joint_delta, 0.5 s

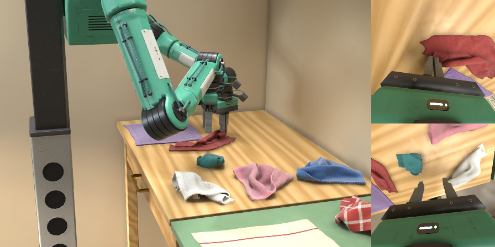R joints 13 29 -48 120 30 -106 66, 371 -139 309, -2 -1 -100, -17 -99 2, 50. L joints 42 32 -76 79 52 -70 -16, 547 198 183, 0 -1 -100, -91 -42 1, 4. Torso joints 886. Base. Camera -136 -1748 846, 25 92 -30, 97 -26 0

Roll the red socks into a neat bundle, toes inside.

R500500501502501498501500 L444485595503450456464501 T499 B500500500
